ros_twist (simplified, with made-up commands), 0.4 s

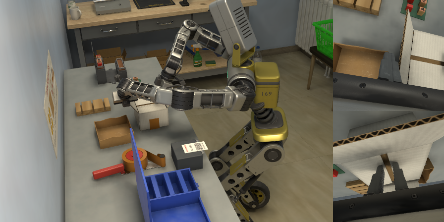R 456 43 115, 44 17 -88, -37 93 0, 19. L 597 124 138, 24 -60 -77, -93 -36 0, 0. Base. Camera 138 1737 1096, 14 -84 -52, -99 -12 -6

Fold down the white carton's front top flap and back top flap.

right_twist: {linear: {x: 0.000, y: 0.000, z: 0.000}, angular: {x: 0.00, y: 0.00, z: 0.00}}
right_gripper: {position: 0.019}
left_twist: {linear: {x: -0.117, y: -0.048, z: 0.057}, angular: {x: 0.00, y: 0.00, z: 0.00}}
left_gripper: {position: 0.000}
cmd_vel: {linear: {x: 0.000, y: 0.000}, angular: {z: 0.000}}
